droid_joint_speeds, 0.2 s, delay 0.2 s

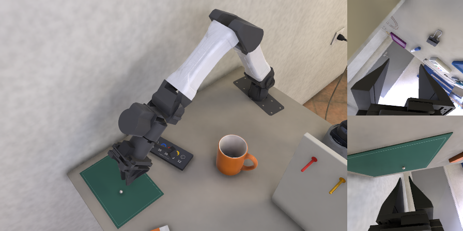R joints 8 33 91 8 90 0, 608 -220 48, 74 10 -66, -14 99 0, 19. L joints -27 -60 155 29 59 12, 277 302 120, 87 -14 -47, -11 88 -46, 75. Camera 694 184 757, -33 -56 -76, -85 53 -2

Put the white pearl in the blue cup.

[-0.01, 0.16, -0.11, 0.02, 0.00, 0.00, 0.75, 0.00, 0.00, 0.00, 0.00, 0.00, 0.00, 0.00]
